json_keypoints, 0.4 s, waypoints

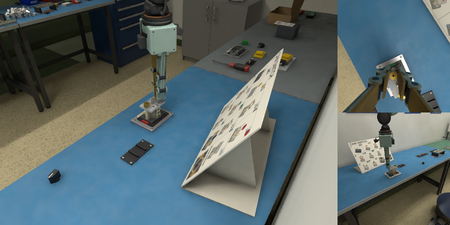R 737 453 102, 0 0 -100, 46 -89 0, 20. Base. Camera 865 -277 553, -10 80 -59, 99 12 -1
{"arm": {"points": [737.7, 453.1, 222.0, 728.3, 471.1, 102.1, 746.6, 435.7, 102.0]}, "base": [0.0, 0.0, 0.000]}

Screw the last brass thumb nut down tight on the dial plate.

{"arm": {"points": [738.5, 447.8, 221.0, 742.0, 465.5, 101.1, 735.4, 430.8, 101.0]}, "base": [0.0, 0.1, 0.000]}
